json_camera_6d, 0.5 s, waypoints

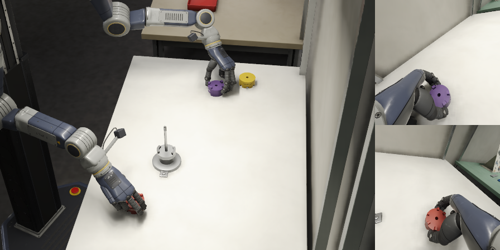R -154 218 1757, 27 57 78, 60 53 -60, 55, tips 15 13 124, 24 82 126, 6 83 125, -10 40 67, -21 39 60. L 104 -135 2145, -18 88 44, -81 -38 44, 54, tips 15 -9 125, 24 -77 126, 6 -79 125, -10 -40 66, -21 -39 59. Base. Camera 1357, -1 -74 -67
{"right": {"position": [-0.154, 0.218, 1.757], "rotation": [0.755, -0.627, 0.193, 0.597, 0.534, -0.599], "gripper": 0.055, "thumb": [0.015, 0.013, 0.124], "index": [0.024, 0.082, 0.126], "middle": [0.006, 0.083, 0.125], "ring": [-0.010, 0.040, 0.067], "little": [-0.021, 0.039, 0.060]}, "left": {"position": [0.104, -0.135, 2.145], "rotation": [-0.558, 0.276, -0.783, -0.811, -0.382, 0.443], "gripper": 0.054, "thumb": [0.015, -0.009, 0.125], "index": [0.024, -0.077, 0.126], "middle": [0.006, -0.079, 0.125], "ring": [-0.010, -0.040, 0.066], "little": [-0.021, -0.039, 0.059]}, "base": [0.000, 0.000, 0.000]}

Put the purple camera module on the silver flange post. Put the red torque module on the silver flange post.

{"right": {"position": [-0.154, 0.218, 1.757], "rotation": [0.755, -0.627, 0.193, 0.597, 0.534, -0.599], "gripper": 0.037, "thumb": [0.016, 0.027, 0.122], "index": [0.023, 0.074, 0.125], "middle": [0.006, 0.077, 0.124], "ring": [-0.010, 0.040, 0.063], "little": [-0.020, 0.039, 0.057]}, "left": {"position": [0.104, -0.135, 2.146], "rotation": [-0.558, 0.276, -0.783, -0.811, -0.381, 0.443], "gripper": 0.036, "thumb": [0.016, -0.026, 0.123], "index": [0.023, -0.068, 0.124], "middle": [0.006, -0.069, 0.124], "ring": [-0.010, -0.040, 0.061], "little": [-0.020, -0.040, 0.055]}, "base": [0.000, 0.000, 0.000]}
